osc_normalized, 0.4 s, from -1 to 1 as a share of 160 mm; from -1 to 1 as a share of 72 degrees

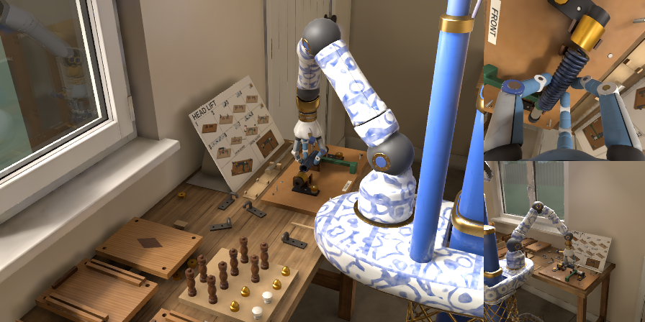R 383 -276 80, 0 -1 -100, 100 0 0, 29, tips 0 -31 147, 15 11 144, -15 11 144. Base. Camera -153 1141 893, 43 -77 -47, -88 -46 -5

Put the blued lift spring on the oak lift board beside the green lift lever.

[0.001, -0.001, -0.058, 0.000, 0.000, 0.000, 0.80, 0.000, 0.000, 0.000, 0.000, 0.000, 0.000, 0.000, 0.000, 0.000, 0.000, 0.000, 0.000]
